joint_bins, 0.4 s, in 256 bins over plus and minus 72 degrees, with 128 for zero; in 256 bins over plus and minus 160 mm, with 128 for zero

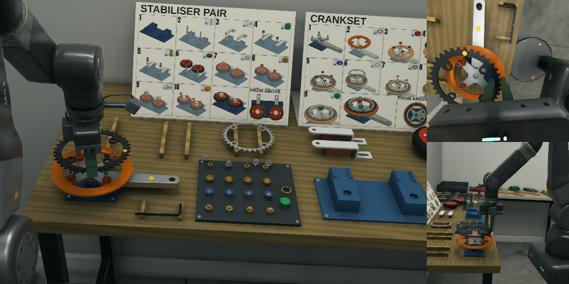R joints 7 22 114 0 44 77, 380 -107 100, 0 0 -100, -100 -10 0, 13. Torso joints 478. Base. Camera -441 -231 737, 81 -11 -57, -10 -99 5

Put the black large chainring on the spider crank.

127 129 131 128 124 133 1 128 128 128 128
